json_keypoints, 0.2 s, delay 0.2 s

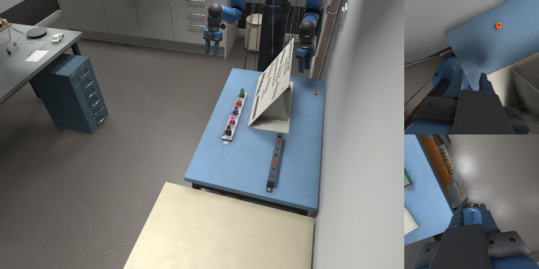R 398 -280 188, 24 -5 -97, -20 -98 0, 40. L 339 231 125, 9 13 -99, 82 -57 0, 40. Base. Camera 1853 163 1067, -66 -24 -71, -30 95 -4
{"right": {"points": [369.3, -274.4, 304.1, 404.4, -250.9, 187.8, 392.3, -309.8, 187.8]}, "left": {"points": [328.0, 215.2, 243.6, 363.9, 214.2, 125.2, 314.7, 247.9, 125.0]}, "base": [0.0, 0.0, 0.000]}

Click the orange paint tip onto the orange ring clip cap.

{"right": {"points": [369.7, -273.8, 304.1, 404.7, -250.4, 187.7, 392.7, -309.3, 187.8]}, "left": {"points": [410.8, 271.2, 229.0, 445.8, 278.8, 110.7, 390.1, 300.1, 110.6]}}
